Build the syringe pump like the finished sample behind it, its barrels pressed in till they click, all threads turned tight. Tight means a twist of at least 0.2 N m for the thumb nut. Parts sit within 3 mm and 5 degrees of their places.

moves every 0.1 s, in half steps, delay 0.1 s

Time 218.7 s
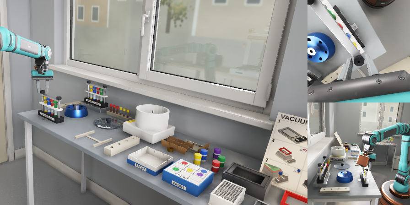C516 R350604608500600500421500439035

R500496497500362500500
R501498497498362501500
R501498497498362501500
R502498498498360500500
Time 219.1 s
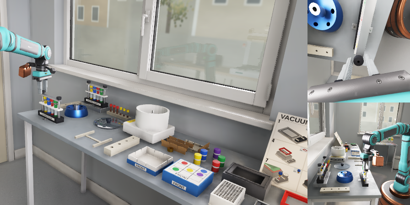C516 R350604607500600500490500401035

R502498498500360500500
R500496498500360500500
R501496498500362500500
R501496498500368500500
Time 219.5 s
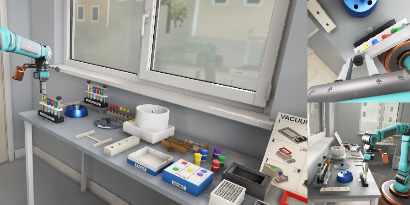C516 R350604608500600500566500425035

R500498497500434500500
R501498497500522500465
R501498497500594500500
R501498497500628500500
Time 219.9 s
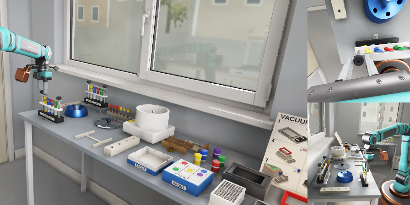C516 R350604608500600500584500446026

R503498498500638500500
R503498497500640500500
R502498497500640500500
R503498497500640500500
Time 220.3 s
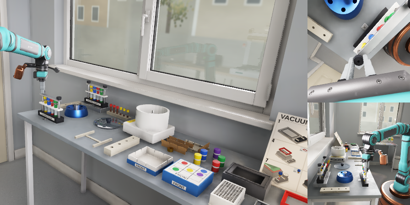C516 R349604608500600500520500402025

R502498496500630500500
R502498496500604500500
R503498497500576500500
R503498496500556500500
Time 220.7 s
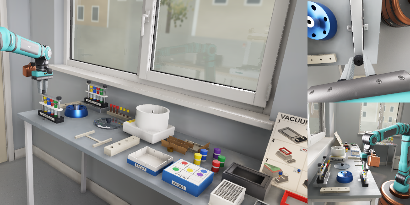C516 R349604608500600500452500412025

R502498496500550500500
R502498496500548500500
R502498496500546500500
R503498497500564500500
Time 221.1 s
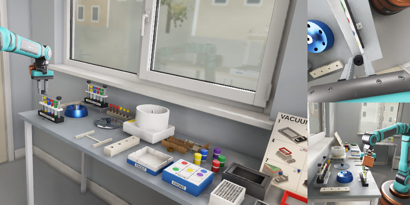C516 R349604608500600500428500430025

R503498497500594500500
R502498497500620500500
R502498497500634500500
R503498497500638500500
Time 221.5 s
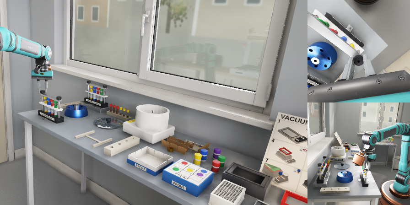C516 R350604608500600500403500478025

R502498496500640500500
R502498496500640500500
R503498495500640500500
R503498496500640500500
